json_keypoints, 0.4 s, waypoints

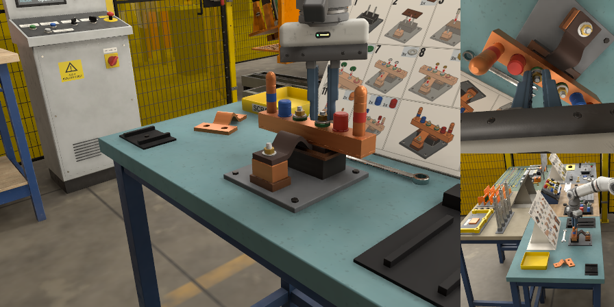R 621 -356 950, 0 -1 -100, -78 63 -1, 12. Base. Camera 253 -817 1120, 40 84 -36, 89 -45 -6
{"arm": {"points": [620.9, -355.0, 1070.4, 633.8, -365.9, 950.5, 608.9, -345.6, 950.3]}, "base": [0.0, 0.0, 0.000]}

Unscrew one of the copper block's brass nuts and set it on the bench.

{"arm": {"points": [620.4, -354.0, 1071.2, 630.5, -352.6, 951.2, 611.1, -357.8, 951.2]}, "base": [0.1, 0.0, 0.000]}
